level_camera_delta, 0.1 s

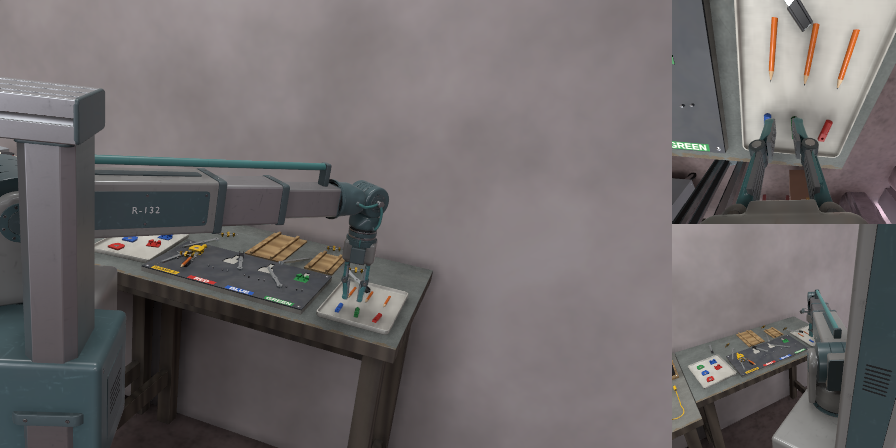R 114 559 1217, 0 100 0, 99 0 -16, 21. Base. Camera 607, 4 31 95, 99 -13 0

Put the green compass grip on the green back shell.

R512509487500499500500 B500500500
